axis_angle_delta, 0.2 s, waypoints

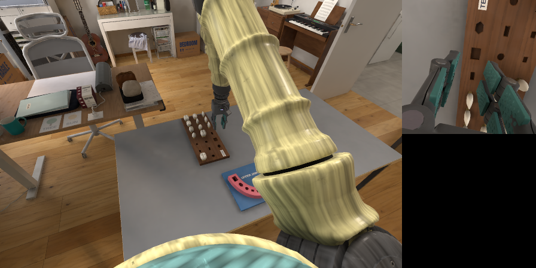R 730 -503 128, -1 0 -100, 36 93 0, 37. Base. Head -30 45. Camera 121 -43 809, 61 -35 -71, -50 -87 0

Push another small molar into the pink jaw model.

position: 4.2 3.3 0.0; rotation: -0.01 -0.19 0.98 3.1
base: 0.0 0.0 0.0
head: -0.1 0.0
